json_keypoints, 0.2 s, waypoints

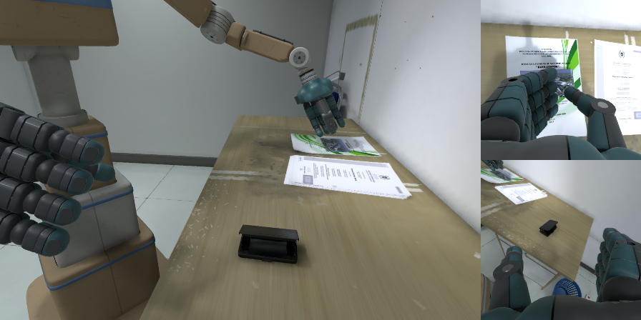R 594 -75 195, 48 76 -44, 87 -37 32, 156, tips 0 -96 181, 43 93 184, 14 93 184, -14 93 184, -43 93 184. L 460 749 79, 49 16 -86, 59 -78 19, 12, tips 0 21 180, 43 -18 183, 14 -18 183, -14 -18 183, -43 -18 183. Camera 935 -125 345, -68 62 -39, 67 74 1
{"right": {"points": [536.4, -166.7, 247.2, 517.2, -43.0, 166.6, 671.1, -107.8, 223.2], "thumb": [0.0, -95.8, 180.6], "index": [42.7, 92.8, 183.7], "middle": [14.2, 92.8, 183.7], "ring": [-14.2, 92.8, 183.7], "little": [-42.7, 92.8, 183.7]}, "left": {"points": [401.8, 730.3, 181.9, 469.7, 736.6, 81.8, 450.6, 761.9, 75.7], "thumb": [0.0, 20.6, 180.0], "index": [42.7, -17.6, 183.3], "middle": [14.2, -17.6, 183.3], "ring": [-14.2, -17.6, 183.3], "little": [-42.7, -17.6, 183.3]}}

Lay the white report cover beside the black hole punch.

{"right": {"points": [536.3, -166.7, 247.0, 517.1, -42.8, 166.6, 671.0, -107.7, 223.3]}, "left": {"points": [398.6, 736.4, 170.3, 466.4, 743.4, 70.3, 447.4, 768.9, 64.4], "thumb": [0.0, 20.8, 180.0], "index": [42.7, -17.0, 183.4], "middle": [14.2, -17.0, 183.4], "ring": [-14.2, -17.0, 183.4], "little": [-42.7, -17.0, 183.4]}}
